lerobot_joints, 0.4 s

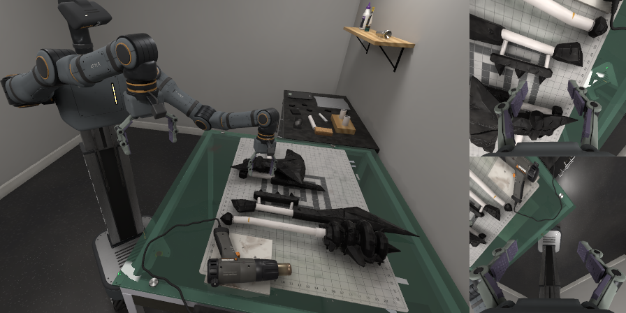R joints 110 -24 1 9 -110 25, 606 34 410, 0 0 -100, 0 -100 0, 106. L joints 43 36 65 34 -108 -40, 579 464 148, 10 -9 -99, -46 -89 4, 76. Torso joints 772. Camera 1173 -128 745, -67 51 -54, 58 81 5
{"right_j1.pos": 110.2, "right_j2.pos": -23.5, "right_j3.pos": 1.4, "right_j4.pos": 8.6, "right_j5.pos": -109.7, "right_j6.pos": 25.1, "right_grip.pos": 100, "left_j1.pos": 43.3, "left_j2.pos": 35.5, "left_j3.pos": 65.4, "left_j4.pos": 34.1, "left_j5.pos": -107.8, "left_j6.pos": -40.0, "left_grip.pos": 72, "t1.pos": 772.0}

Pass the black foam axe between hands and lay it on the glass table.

{"right_j1.pos": 110.3, "right_j2.pos": -23.5, "right_j3.pos": 1.3, "right_j4.pos": 8.6, "right_j5.pos": -109.7, "right_j6.pos": 25.1, "right_grip.pos": 100, "left_j1.pos": 41.3, "left_j2.pos": 42.7, "left_j3.pos": 63.4, "left_j4.pos": 25.5, "left_j5.pos": -112.1, "left_j6.pos": -56.6, "left_grip.pos": 72, "t1.pos": 772.0}
